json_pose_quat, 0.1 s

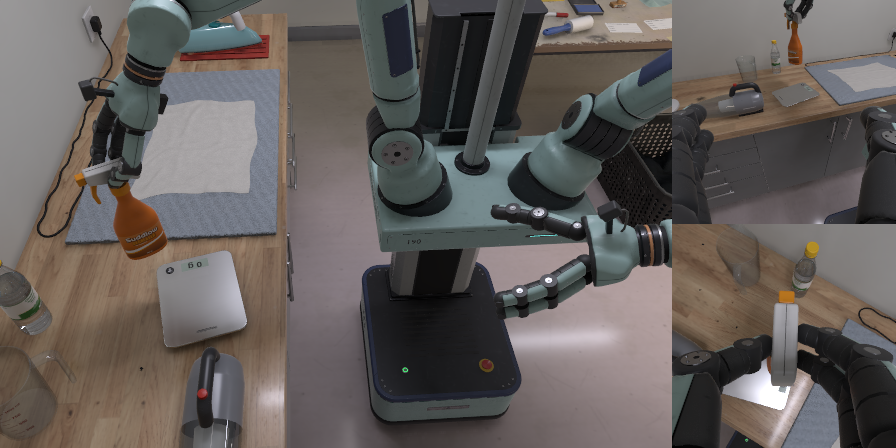R 280 -745 364, 22 -47 -86, -89 -46 2, 18, tips 0 -21 176, 15 20 178, -15 20 178. L 481 -117 333, -21 -93 -30, -98 22 1, 152, tips 0 92 177, 15 -91 178, -15 -91 178. Camera 979 -405 972, -67 4 -74, 6 100 0
{"right": {"position": [0.280, -0.745, 0.364], "rotation": [0.150, 0.824, -0.499, 0.223], "gripper": 0.018, "thumb": [0.000, -0.021, 0.176], "index": [0.015, 0.020, 0.178], "middle": [-0.015, 0.020, 0.178]}, "left": {"position": [0.481, -0.117, 0.333], "rotation": [0.462, 0.507, -0.628, 0.367], "gripper": 0.152, "thumb": [0.000, 0.092, 0.177], "index": [0.015, -0.091, 0.178], "middle": [-0.015, -0.091, 0.178]}}

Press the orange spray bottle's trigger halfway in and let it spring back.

{"right": {"position": [0.289, -0.718, 0.379], "rotation": [0.129, 0.864, -0.430, 0.229], "gripper": 0.003, "thumb": [0.000, 0.000, 0.167], "index": [0.015, 0.003, 0.172], "middle": [-0.015, 0.004, 0.172]}, "left": {"position": [0.463, -0.167, 0.339], "rotation": [0.454, 0.508, -0.638, 0.360]}}
